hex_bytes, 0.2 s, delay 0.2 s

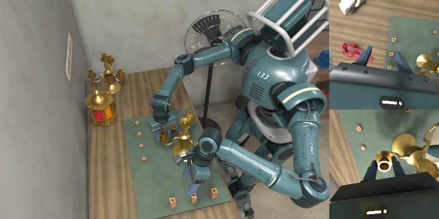R -36 906 721, 2 100 1, 91 -2 42, 40. L 56 807 435, -29 95 -14, -12 11 99, 66. Base. Camera 1081, -2 72 70, 100 3 0

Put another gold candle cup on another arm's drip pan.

8818207977FF802786A28800800800800800800660800800800
